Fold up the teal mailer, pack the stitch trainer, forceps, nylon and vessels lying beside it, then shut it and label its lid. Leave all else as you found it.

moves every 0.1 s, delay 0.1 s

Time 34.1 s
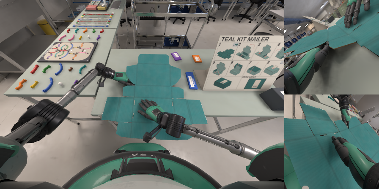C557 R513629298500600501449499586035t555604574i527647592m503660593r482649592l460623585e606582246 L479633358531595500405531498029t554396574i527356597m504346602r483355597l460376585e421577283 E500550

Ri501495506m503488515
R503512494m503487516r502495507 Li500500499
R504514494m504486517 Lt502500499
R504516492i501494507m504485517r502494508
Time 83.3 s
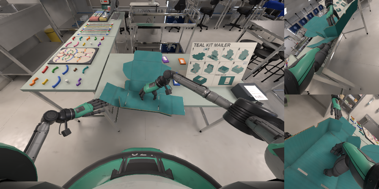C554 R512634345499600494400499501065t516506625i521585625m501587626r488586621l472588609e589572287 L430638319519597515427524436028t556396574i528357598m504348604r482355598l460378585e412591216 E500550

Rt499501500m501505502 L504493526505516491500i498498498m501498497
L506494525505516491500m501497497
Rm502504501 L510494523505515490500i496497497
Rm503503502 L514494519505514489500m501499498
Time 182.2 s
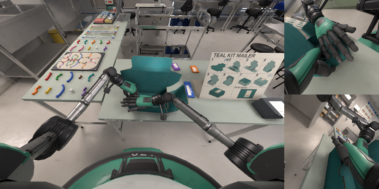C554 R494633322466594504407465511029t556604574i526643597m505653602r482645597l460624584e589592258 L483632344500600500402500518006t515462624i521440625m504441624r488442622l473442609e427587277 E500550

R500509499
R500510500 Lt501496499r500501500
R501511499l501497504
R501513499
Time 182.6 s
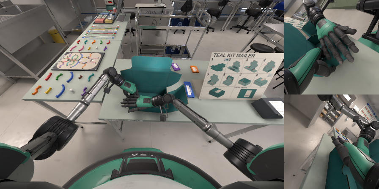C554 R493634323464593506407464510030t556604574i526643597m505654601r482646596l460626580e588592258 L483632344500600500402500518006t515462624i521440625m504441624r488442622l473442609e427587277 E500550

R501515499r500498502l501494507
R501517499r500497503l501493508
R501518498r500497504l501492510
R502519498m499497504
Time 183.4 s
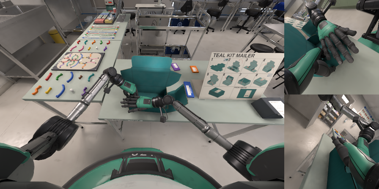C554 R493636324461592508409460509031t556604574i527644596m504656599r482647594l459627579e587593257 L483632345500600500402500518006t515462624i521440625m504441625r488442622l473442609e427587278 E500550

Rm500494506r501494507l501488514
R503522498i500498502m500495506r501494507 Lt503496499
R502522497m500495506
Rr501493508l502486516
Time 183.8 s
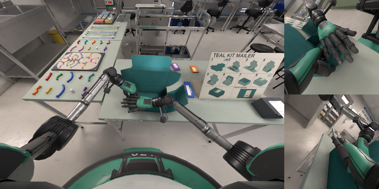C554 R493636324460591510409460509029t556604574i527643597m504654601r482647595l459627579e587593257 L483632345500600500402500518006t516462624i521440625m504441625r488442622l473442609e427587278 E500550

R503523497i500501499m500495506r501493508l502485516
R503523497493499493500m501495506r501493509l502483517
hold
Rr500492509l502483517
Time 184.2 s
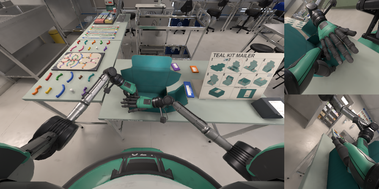C554 R493636324459591510409458508029t556604574i527643597m504653602r482647595l460626581e587593256 L483632345500600500402500518006t516462624i521440625m504441625r488442622l473442609e427587278 E500550

Rr500492509l502483516
Rm500497504 Lt501492497i500504499r500502499
Rr501492508l502482516 Lt502481492i499510497m500504498r500503499l500501500
Rr501492509l502482517 Lt504469484i499517493m500508496r500504498l500502499
Rm501496505 Lt505467482i499519492m500509496r501505498
Rm501496504l503482516 L500500501
Rm501497504r501493507l503481517
Rr501494507
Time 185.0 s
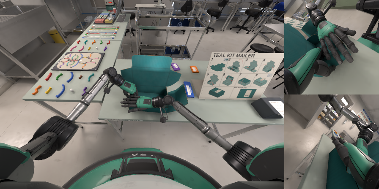C554 R493636324459591511410458508029t556604574i527643597m504653602r482645597l460624583e587593256 L483632344500600500402500519003t516459623i520441625m504442624r488443621l473444608e427587278 E500550

R504523496m500496504r501493507l503480517
R505514495l503480517 Lr500504499
R505505495491500491500m500494506r501494506l503480517
R506495495r501495504l503480517
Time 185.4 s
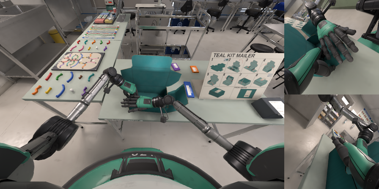C554 R493635323461591509409460508028t556604574i527643597m504650605r482642601l459623584e588593256 L483632344500600500402500519003t516459623i520441625m504442624r488443621l473444608e427587278 E500550

R506488495493500494500m500502498
R506483496m500504496r500503497l504483513
R505479497495500497500r499506494l503489508 Lt502471484i500522491m501509496r500504499
R510475498r499506494l502493504 Li500524490r500502499
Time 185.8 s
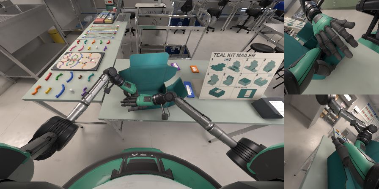C554 R495628321466594504407465510029t556604574i527643597m504652603r483640602l462609598e590591258 L484632344500600499402500519002t519457622i520438625m504442624r488446621l473444608e427587277 E500550

R516472498l501501499
R528472497499500499500l498513490
R539474497l497517486
R545476497499500500500l497514488
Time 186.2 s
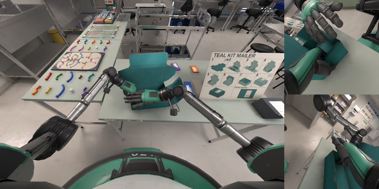C554 R504617320467595502406467511029t556604574i527643597m504653602r482645597l462612595e597587258 L483632344500600499402500519002t517458622i516439625m504442624r487446621l473444608e427587277 E500550

R546478499499500501500l499507493
R547482506500499504500 Lt501471484r500501500
R546486512500498507500
R541492517500497509500
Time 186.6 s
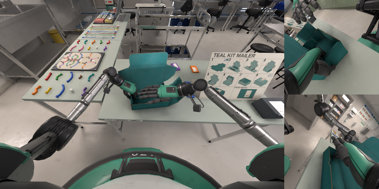C554 R523608321464593502407464510029t556604574i527643597m504653602r482645597l460622585e609579252 L483632344500600499402500519002t517458622i516439625m504442624r487446621l473444608e427587277 E500550

R533496517500497509500
R519499511
R507500504 Lt500471484
R500501501500500500500
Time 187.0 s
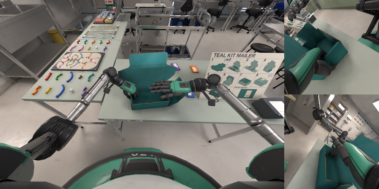C554 R533607326454589501411454507029t556604574i527643597m504653602r482645597l460623585e610577251 L483632344500600499402500519002t517458622i516439625m504442624r487446621l473444608e427587277 E500550

hold
R500500500
hold
Rt511492504i499495505m500498502r500500501
Rt523467521i497489512m500489510r501495506l501499501 Lt499471484i503524490r500501500
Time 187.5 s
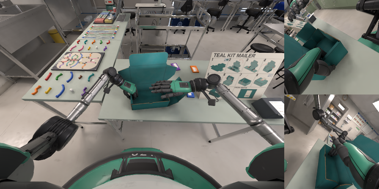C554 R534607327454589501411454507029t556604574i527643597m504653602r482645597l460623585e610578251 L483632344500600499402500519002t517458623i516439625m504442624r487446621l473444608e427587277 E500550

Rt514437538i496474521m500475518r503485514l503497504
Rt480414546i496472520m500462519r504477517l507491510
Rt442413531i497479513m500465513r504475516l510483516 Lt496469483i494518492r501501500
Rt449443513i498485507l508488511 Lt497467482i492513494m500507497r501505498
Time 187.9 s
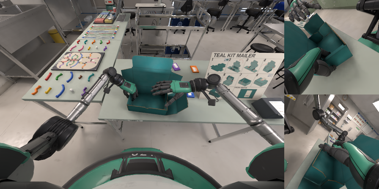C554 R534607327454589501411454507062t572548611i523621617m504629620r485631610l463620589e610578251 L483632344500600500402500518003t518461624i528444624m505443624r487443622l473443609e427587277 E500550

Rt465469499i499492504r502484506 Lt498467482i493514493l501501500
Rt488488497r501490503l502496503 Li498518492m500508496
Rt493494498
hold
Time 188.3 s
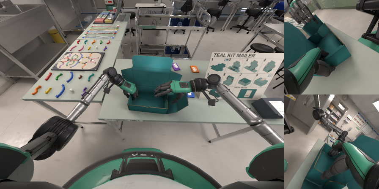C554 R534607327454589501411454507096t519490624i521607624m504607625r488609621l471605602e610578251 L483632344500600500402500519003t515460623i520441625m504442624r487443622l473443609e427587277 E500550

R505496500t498509501i500496501m500495500r500495500l500497502
R519488500501502500500t499515501i500490501m500489500r500489500l500493504
R534479501501503500500t500517501i500488501m500488500r500487500l500491504
R544473501501503500500t500508500i500487500m499488500r500487500l501490504
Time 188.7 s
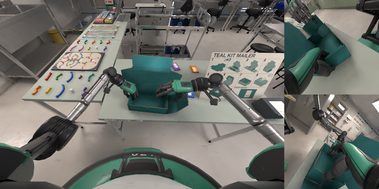C554 R537605327454589502411454508091t515496624i521601625m505602625r488602621l472601604e612576250 L483632344500600499402500519003t515460623i522442625m504442624r487443622l473444609e427587277 E500550

R548472501501504501500t500505500i500495500m499489500r500494500l501492503
R549474501501505502500t500510500i500496500m500497500r500495500l500496502
R548485502502505505500t500502500m500499500r500498500l500497501
R543504502503506511500t500503500m500499500r500497500 Lt502468483r501506498
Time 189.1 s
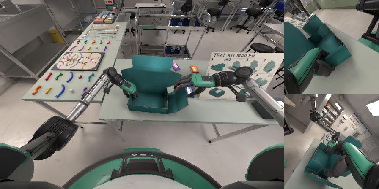C554 R556594327453588507413453513068t515507624i521590625m504589625r488591621l473591609e619568244 L483632344500600499402500519003t515460623i522442625m504442624r487443622l473444609e427587277 E500550

R538523501503507515500t500497500i500497500m500497500e490517484
R533533500503507517500e485522488
R527537500503507517500e482524494
R521540500503505514500
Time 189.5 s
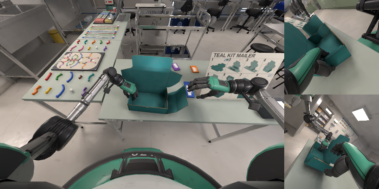C554 R571599328438577516425436517065t515508624i521587625m504588625r488588621l473589609e616573237 L483632344500600499402500519003t515460623i522442625m504442624r487443622l473444609e427587277 E500550

R513542499502504510500
R505541499501502506500
R496535500501500503500
R485523502
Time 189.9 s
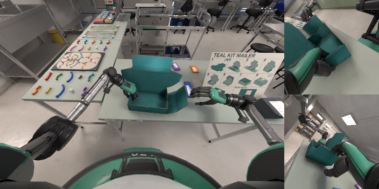C554 R577615328428565522438424519065t515507624i521587625m504587625r488588621l473589609e608582239 L483632344500600499402500519003t515460623i522442625m504442624r487443622l473444609e427587277 E500550

R477512503500500500500
R473504503e495505497
R471502503e495504496
R471501503e494505497
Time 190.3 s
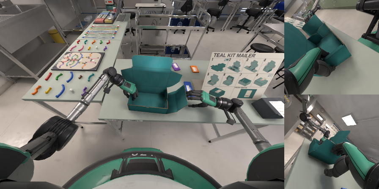C554 R569621329427564522438424519065t515507624i521587625m504587625r488588621l473589609e604585240 L483632344500600499402500519003t515460623i522442625m504442624r487443622l473444609e427587277 E500550

R471501503e492506498
R472501503e492506499
R476501503e493505499 Lt502468483i498519491m501508497r501505498
R486501502
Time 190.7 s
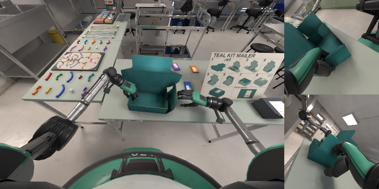C554 R557622331427565522438424519065t515507624i521586625m504587625r488588621l473589609e601588239 L483632344500600499402500519003t515460623i522442625m504442624r487443622l473444609e427587277 E500550

hold
Ri500501500
Lt503468483l499500500
R497498501
R490493503500497500500
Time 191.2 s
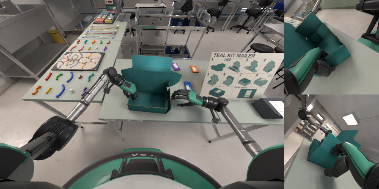C554 R554622331427565522438424519065t515507624i521587625m504587625r488588621l473589609e600588240 L483632344500600499402500519003t515460623i518442624m504442624r487443622l473444609e427587277 E500550

R483489505500495500500
R480487505500494500500i501501500
R480488505500494500500
R480488505500494500500
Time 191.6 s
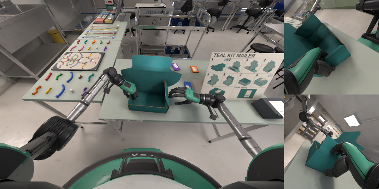C554 R548619332426565518437424515065t515507624i521587625m504587625r488588621l473589609e600589243 L483632344500600499402500519003t515460623i518442624m504442624r487443622l472444609e427587277 E500550

R480488505500494500500
R480491504500493498500i500501500
R481495503499494494500
R485500502498497489500
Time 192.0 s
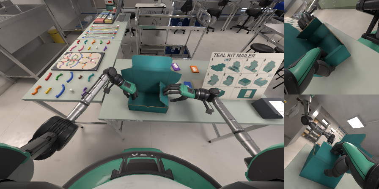C554 R540614334425565511435424509065t515507624i522587625m504587625r488588621l473589609e598589248 L483632344500600499402500519003t514460623i518442624m504442624r487443622l472444609e427587277 E500550

R489504501498499484500i499500500
R492507501498500481500e514488507
R492507501498500481500
R492508501498500481500
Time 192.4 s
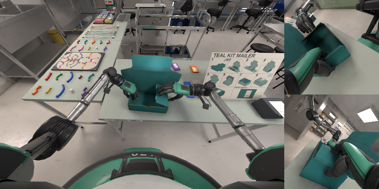C554 R535616335440580507421439509065t515507624i521587625m504587625r488588621l473589609e601586252 L483632344500600500402500519003t514460623i518442624m504442624r487443622l472444609e427587277 E500550

R493509501498500481500
R493509501498500481500
R494509500498500481500
R494509500498500482500 Lt504468483l501501500
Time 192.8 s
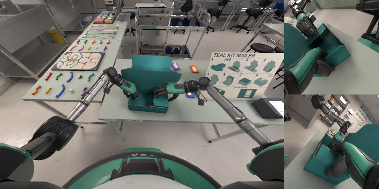C554 R534620335464593504407464510066t515506624i521587625m504587625r488588621l473589609e604581256 L483632344500600499402500519003t514460623i518442624m504442624r487443622l472444609e427587277 E500550

R496508500499500486500
R498504501499500492500t500502501
R499501500
R499500500500500500500
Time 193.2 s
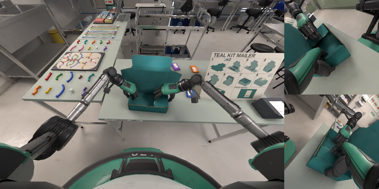C554 R533623335483599502402483511067t515506624i521587625m504587625r488588621l473589609e604579261 L483632344500600499402500519003t515460623i518442624m504442624r487443622l473444609e427587277 E500550

Rt499500500r500499500
Rt500508500i500496500m500498500r500494500l500495500
R500502501t501522498i500489499m500494499 Lt505468483l499500500
R500503502500499499500t502537494i500482499m500490499
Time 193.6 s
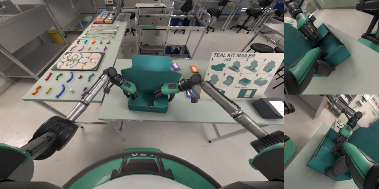C554 R533623335483599502402483511065t515506625i521586625m504587625r488585621l473586609e604579261 L483632344500600499402500519003t515460623i518442624m504442624r487443622l473444609e427587277 E500550

R498505503500499498500t503540491i500481498m500489498
R496506503500499497500t503540488i500480496m500487498r500499500l500499500
R496508502499499497500t503539487i500482495m500488498r500493500l500493500
R496510501499499497500t503537488i500484496m500490499r500489500l500489500 Lt504466482i502516493m500506497r500502499l501500500
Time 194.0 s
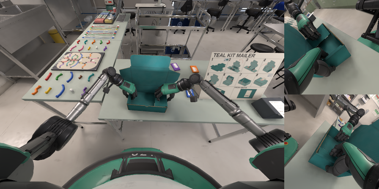C554 R534625336488599502401488510035t516521623i521569624m504573623r488582621l473583609e604579262 L482632344499600500402499518003t515462624i518443624m504444624r487445622l472444609e426587277 E500550

R496511500499499496500t502531491i500490498m500495500
R495513500500499496500t501522495i499496500m500500501
R495515500500500497500t500513498i499502501m500504502
R496514501499500497500t500506500i500506502m500505502
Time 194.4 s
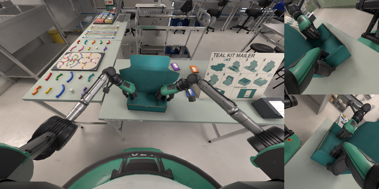C554 R535627337495600501401495510022t516526622i521561623m504566623r488571621l472573609e603579264 L482632345499600500402499518003t515462624i520443624m504444624r487445622l473444609e426587277 E500550

R497514501499500496500t500503500i500507502m500505501
R499511501500500496500t500500501i500506501m500504500
R500507500t500499500i500504500m500503500 Lt504465481m500505497
Rt500499500i500503500m500503501
